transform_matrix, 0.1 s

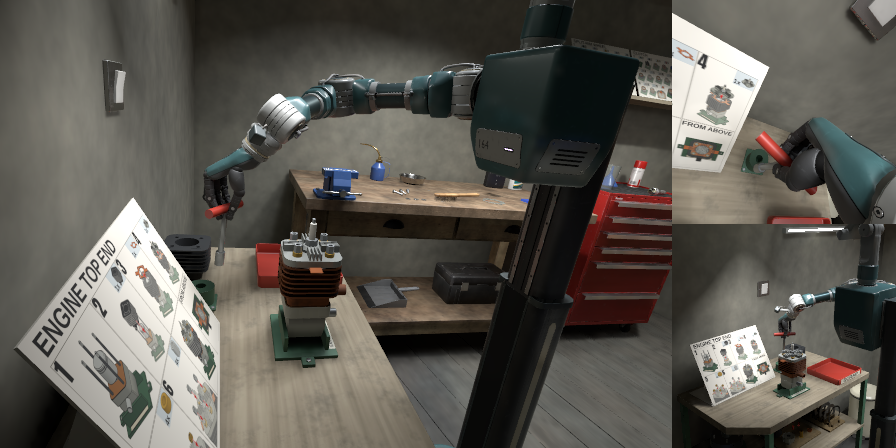R 597 -125 1024, -2 2 -100, 96 -29 -2, 4, tips 16 35 124, 21 54 125, 4 55 125, -13 50 122, -28 51 109. Base. Camera 574 645 1265, -26 -92 -30, -97 23 12
matrix: 0.295 0.955 -0.017 0.597 0.955 -0.294 0.023 -0.125 0.017 -0.023 -1.000 1.024; gripper: 0.004; thumb: 0.016 0.035 0.124; index: 0.021 0.054 0.125; middle: 0.004 0.055 0.125; ring: -0.013 0.050 0.122; little: -0.028 0.051 0.109
base: 0.000 0.000 0.000

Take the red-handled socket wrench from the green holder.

matrix: 0.632 0.775 -0.023 0.565 0.775 -0.630 0.041 -0.107 0.018 -0.044 -0.999 1.062; gripper: 0.000; thumb: 0.016 0.046 0.121; index: 0.021 0.049 0.123; middle: 0.004 0.051 0.123; ring: -0.013 0.049 0.121; little: -0.027 0.051 0.109
